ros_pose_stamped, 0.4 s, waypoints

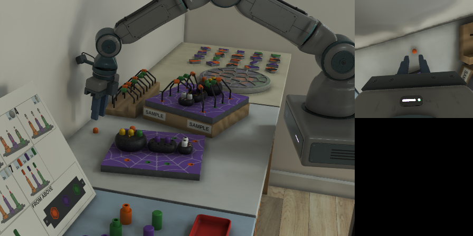R 745 37 864, 14 -6 -99, -37 -93 0, 26. Base. Camera 465 1450 1419, 3 -93 -36, -100 -5 5
pose: {position: {x: 0.7450, y: 0.0372, z: 0.8644}, orientation: {x: 0.979, y: -0.189, z: 0.077, w: 0.015}}
gripper: {position: 0.0260}
base: {forward: 0.0000, left: 0.0000, turn_left: 0.000}

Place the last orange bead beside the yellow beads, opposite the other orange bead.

pose: {position: {x: 0.7534, y: 0.0305, z: 0.8368}, orientation: {x: 0.982, y: -0.164, z: 0.086, w: 0.016}}
